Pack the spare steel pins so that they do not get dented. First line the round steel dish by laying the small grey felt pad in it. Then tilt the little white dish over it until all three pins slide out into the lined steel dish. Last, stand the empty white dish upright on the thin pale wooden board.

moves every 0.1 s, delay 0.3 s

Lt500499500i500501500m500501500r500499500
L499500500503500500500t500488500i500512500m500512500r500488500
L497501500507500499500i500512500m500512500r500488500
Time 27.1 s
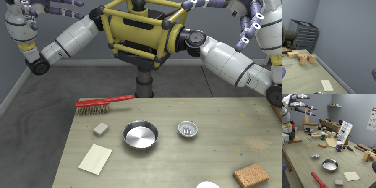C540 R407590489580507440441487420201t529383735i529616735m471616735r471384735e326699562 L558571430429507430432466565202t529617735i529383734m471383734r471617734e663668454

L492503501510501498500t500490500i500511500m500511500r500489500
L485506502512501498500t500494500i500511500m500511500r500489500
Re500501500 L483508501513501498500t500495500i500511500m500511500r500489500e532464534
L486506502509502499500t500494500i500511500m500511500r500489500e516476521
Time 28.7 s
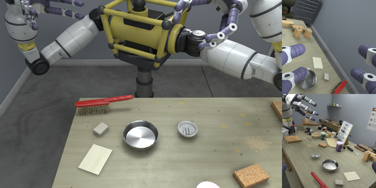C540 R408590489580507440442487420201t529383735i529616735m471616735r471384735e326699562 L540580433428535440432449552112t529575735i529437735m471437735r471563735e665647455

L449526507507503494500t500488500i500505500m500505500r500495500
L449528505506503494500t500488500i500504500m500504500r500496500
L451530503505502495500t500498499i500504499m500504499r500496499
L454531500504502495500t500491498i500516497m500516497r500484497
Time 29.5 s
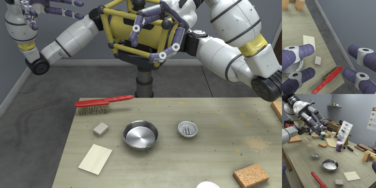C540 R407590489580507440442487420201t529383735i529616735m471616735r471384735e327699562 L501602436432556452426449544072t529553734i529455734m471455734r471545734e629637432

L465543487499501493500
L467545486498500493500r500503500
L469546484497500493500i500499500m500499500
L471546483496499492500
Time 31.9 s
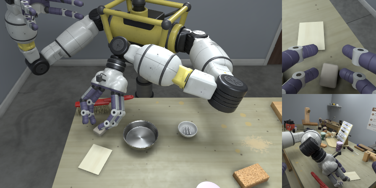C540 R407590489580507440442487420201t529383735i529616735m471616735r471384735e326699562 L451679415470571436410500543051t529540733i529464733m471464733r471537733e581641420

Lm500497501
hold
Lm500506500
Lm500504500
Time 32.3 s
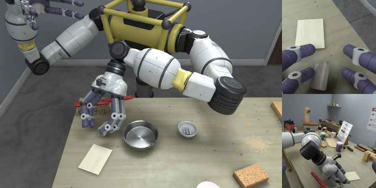C540 R407590489580507440441487420201t529383735i529616735m471616735r471384735e326699562 L451684414471571436410501543060t529543735i529457735m471451735r471543735e581644420

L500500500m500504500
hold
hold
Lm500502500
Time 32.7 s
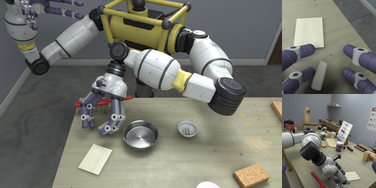C540 R407590489580507440441487420201t529383735i529616735m471616735r471384735e326699562 L450685414470571436410500543060t529543735i529457735m471455735r471543735e581645420

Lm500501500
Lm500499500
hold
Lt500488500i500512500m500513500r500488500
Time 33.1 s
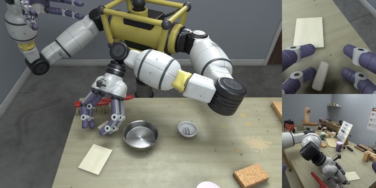C540 R407590489580507440442487420201t529383735i529616735m471616735r471384735e326699562 L450685414470571436410500543060t529543735i529457735m471457735r471543735e581645420

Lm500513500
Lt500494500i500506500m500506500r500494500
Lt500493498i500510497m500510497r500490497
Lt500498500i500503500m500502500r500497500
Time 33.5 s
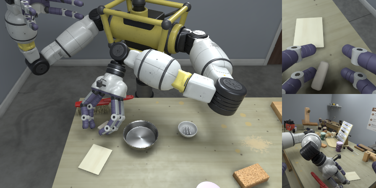C540 R407590489580507440442487420201t529383735i529616735m471616735r471384735e326699562 L450685414470571436410500543048t529537735i529462735m471463735r471538735e581645420

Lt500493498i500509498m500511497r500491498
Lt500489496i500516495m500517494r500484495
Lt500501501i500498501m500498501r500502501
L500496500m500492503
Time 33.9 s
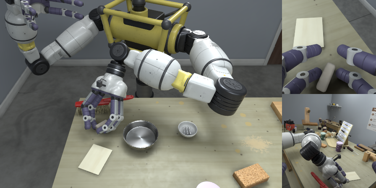C540 R407590489580507440442487420201t529383735i529616735m471616735r471384735e326699562 L450685414470571436410500543032t529529734i529471734m471471734r471529734e581645420

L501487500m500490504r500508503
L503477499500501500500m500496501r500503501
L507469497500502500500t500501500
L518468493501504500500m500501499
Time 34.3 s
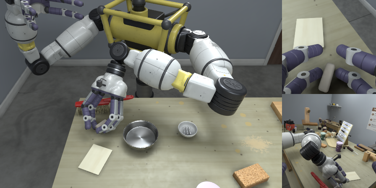C540 R407590489580507440441487420201t529383735i529616735m471616735r471384735e326699562 L450684414470571436410500543031t529529735i529472734m471472734r471529734e581645420

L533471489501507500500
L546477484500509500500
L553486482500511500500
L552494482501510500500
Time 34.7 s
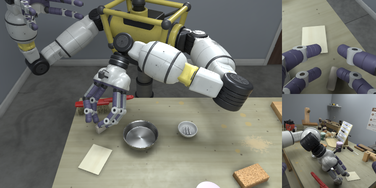C540 R407590489580507440441487420201t529383735i529616735m471616735r471384735e327699562 L455672412467571438412500547034t529530735i529470734m471470735r471531735e586640420

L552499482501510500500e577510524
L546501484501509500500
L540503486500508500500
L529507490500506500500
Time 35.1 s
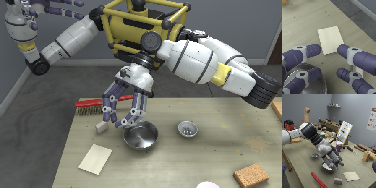C540 R407590489580507440441487420201t529383735i529616735m471616735r471384735e326699562 L476666406458571444420500559034t529530735i529470734m471470734r471530735e616642426

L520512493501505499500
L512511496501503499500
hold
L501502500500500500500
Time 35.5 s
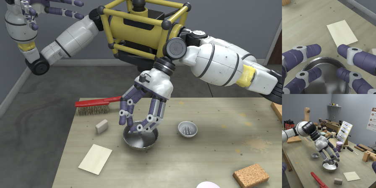C540 R407590489580507440441487420201t529383735i529616735m471616735r471384735e326699562 L490668402452571449427500568034t529530735i529470734m471470734r471530735e640647437

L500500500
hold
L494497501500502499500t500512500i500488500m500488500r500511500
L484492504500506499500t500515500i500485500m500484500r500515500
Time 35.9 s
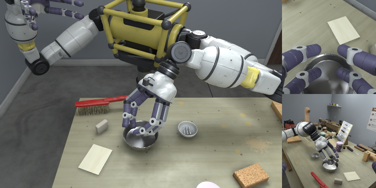C540 R407590489580507440441487420201t529383735i529616735m471616735r471384735e326699562 L492671401451572451429500570034t529530735i529470734m471470734r471530735e645648439

L471491508501509499500i500487500m500487500
L459493512501509499500e465494482
L451496515501509499500e458492480
L448498516500508499500
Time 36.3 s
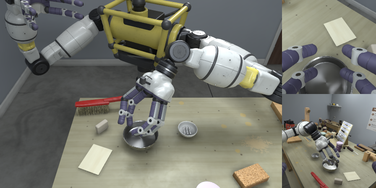C540 R407590489580507440442487420201t529383735i529616735m471616735r471384735e326699562 L488669402449572453432500574058t529543735i529459735m471458735r471541735e643648438

L450501516500507500500
L452504515500507501500
L458509514500506501500
L467516511
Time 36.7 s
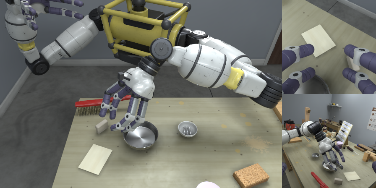C540 R407590489580507440442487420201t529383735i529616735m471616735r471384735e326699562 L468667408446575461442501582064t529545735i529455735m471455735r471545735e626645430

L479521507
L491522502
L499521499e507510501
L502518498500501501500e510508502
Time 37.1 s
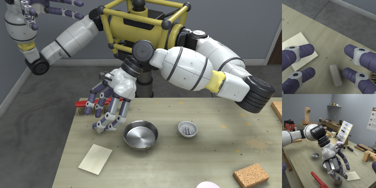C540 R407590489580507440442487420201t529383735i529616735m471616735r471384735e326699562 L452671413444575465447500585064t529545735i529455735m471455735r471545735e610646424

L504512497
L506505495
L507497493
L507494493
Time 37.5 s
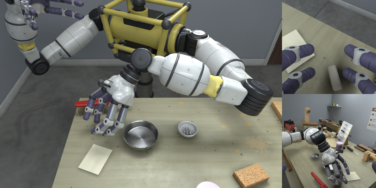C540 R407590489580507440442487420201t529383735i529616735m471616735r471384735e326699562 L450680413443574465448500585064t529545735i529455735m471455735r471545735e609649424

L507494492
L508494492
L508494493
L507496493
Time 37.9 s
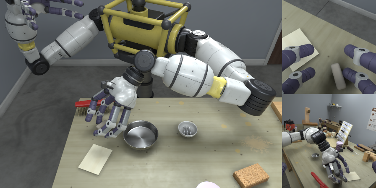C540 R407590489580507440441487420201t529383735i529616735m471616735r471384735e326699562 L453679411443574465448500585064t529545735i529455735m471455735r471545735e613650425

L505498494
hold
hold
hold
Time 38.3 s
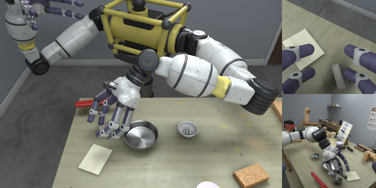C540 R407590489580507440441487420201t529383735i529616735m471616735r471384735e326699562 L456677408443574465448500586064t529545735i529455735m471455735r471545735e616650426

hold
L499503505501500498500t500497499i500503499m500503499r500496499
L497506509503500496500t500494498i500507498m500507498r500492498
L497512508502500496500t500498500i500502500m500502500r500497500
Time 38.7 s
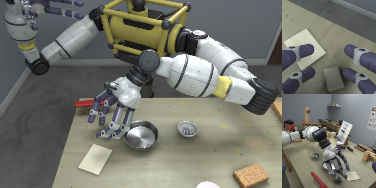C540 R407590489580507440441487420201t529383735i529616735m471616735r471384735e326699562 L457677407443574465448500585064t529545735i529455735m471455735r471545735e617650426

L498516505t500501501i500499501m500499501r500502501
L499516502
L500512501r500502500
L500507500m500499500
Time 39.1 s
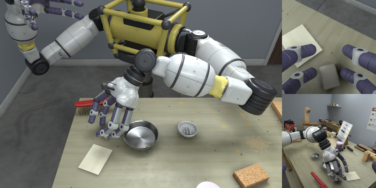C540 R407590489580507440441487420201t529383735i529616735m471616735r471384735e326699562 L456681410446578467448500585057t529541734i529459734m471459734r471541734e613649425

hold
hold
hold
Lt500488500i500512500m500512500r500488500
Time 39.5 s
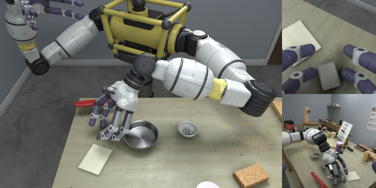C540 R407590489580507440442487420201t529383735i529616735m471616735r471384735e326699562 L456685410446577467448500585060t529543735i529457735m471457734r471543735e614652425

hold
Lt500494500i500511500m500511500r500489500
Lt500495498i500508497m500508497r500492497
Lt500489495i500516493m500518493r500482493
Lt500483494i500522491m500526490r500474490
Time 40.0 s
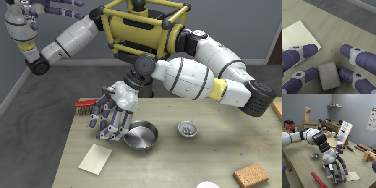C540 R407590489580507440441487420201t529383735i529616735m471616735r471384735e326699562 L456685410446578467448500586042t529534735i529465735m471465735r471535735e614652425

Lt500487495i500518493m500526490r500474491
Lt500494498i500509497m500525491r500476492
L500496500t500502501i500498501m500520493r500482494
L501488500t500514506i500479509m500502501r500501502
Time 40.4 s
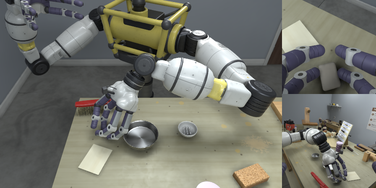C540 R407590489580507440441487420201t529383735i529616735m471616735r471384735e326699562 L456685410446578467448500586013t529522730i529483728m471467734r471532733e614652425

L502479500500499500500m500502502r500501503
Re500499500 L504473499t500509504m500503502e499484500
L512469497500497500500
L525469493500494500500m500504500r500497500
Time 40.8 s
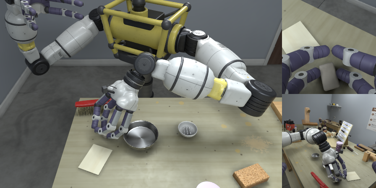C540 R407590489580507440441487420201t529383735i529616735m471616735r471384735e326699562 L456683410446577467448500586010t529521731i529485729m471468733r471530733e613651425

L537475491501493500500m500505499r500496499
L545484488501492499500r500495499
L546492487500492499500m500506498r500494498
L545497488500492499500m500507497e537498515
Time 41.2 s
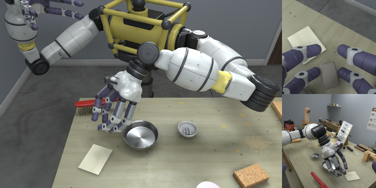C540 R407590489580507440441487420201t529383735i529616735m471616735r471384735e326699562 L461671409447577465444500583033t529530734i529471734m471467736r471533736e616645426

L540502489500493499500r500493497
L534504491500493499500m500507497r500492497
L525507493500494499500m500508497
L517512496501495499500r500492498
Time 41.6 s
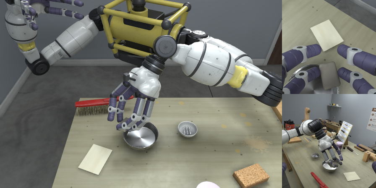C540 R407590489580507440441487420201t529383735i529616735m471616735r471384735e326699562 L480666404451577459436500576034t529530734i529471734m471468736r471533736e630644432

L509512497m500509497r500492498
L504507498500499499500r500491497
Lm500509497
L500499501m500510497r500490497
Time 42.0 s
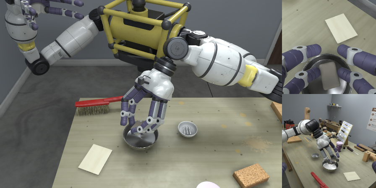C540 R407590489580507440441487420201t529383735i529616735m471616735r471384735e326699562 L491669402455577456430499571034t529530734i529471734m471468735r471532735e640645436

hold
Lr500490498
L500502500m500511496
L500508500r500489497
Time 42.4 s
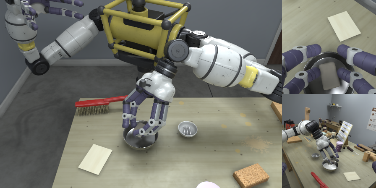C540 R407590489580507440442487420201t529383735i529616735m471616735r471384735e326699562 L493670401456578455429500570034t529530734i529471734m471468735r471532735e641646437

L500515500r500489497
L500517500m500512497
L500515500
L500512500r500488497
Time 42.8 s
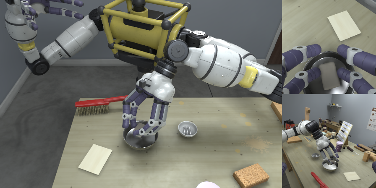C540 R407590489580507440442487420201t529383735i529616735m471616735r471384735e326699562 L492672401456578455429500570034t529530734i529471734m471468735r471532735e641646437

L500511500
L500509500m500512496
L500507500m500513496r500488496
L500504501
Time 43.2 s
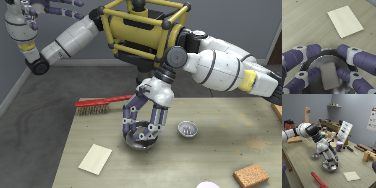C540 R407590489580507440442487420201t529383735i529616735m471616735r471384735e326699562 L492678401456578455429500570034t529530734i529471734m471469735r471532735e642649437

L500502501r500487496
Lm500514496
hold
Lt500506500i500493500m500508496r500494497
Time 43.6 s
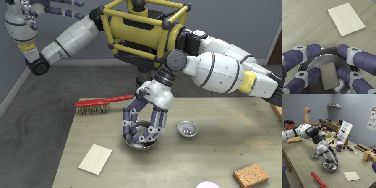C540 R407590489580507440442487420201t529383735i529616735m471616735r471384735e326699562 L492681401456578455429500570034t529530734i529471734m471469735r471531735e642650438

L500501500t500512500i500488500m500501497r500501497
L500502500m500499497r500503497
Lm500497498r500504498
L500499500m500496499r500504500
L500494500m500495500r500505501
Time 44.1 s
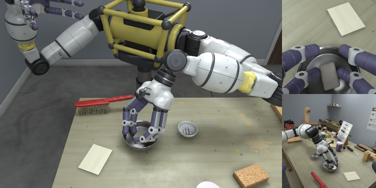C540 R407590489580507440442487420201t529383735i529616735m471616735r471384735e326699562 L492681401456578455429500570045t529536735i529465734m471468734r471532734e642650438

L500488500m500494501r500505501
L502478501m500495502r500504502e500489500
L507470501m500496502r500503502
L521468504499502502500
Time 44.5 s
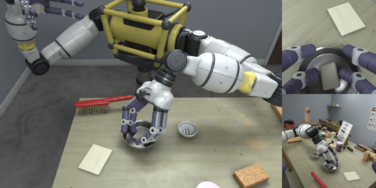C540 R407590489580507440442487420201t529383735i529616735m471616735r471384735e326699562 L492681401456578455429500570057t529542735i529459734m471464732r471537732e642650438

L535472507497504504500m500499501
L546479509496505505500
L549487510497505504500
L549493510498506504500
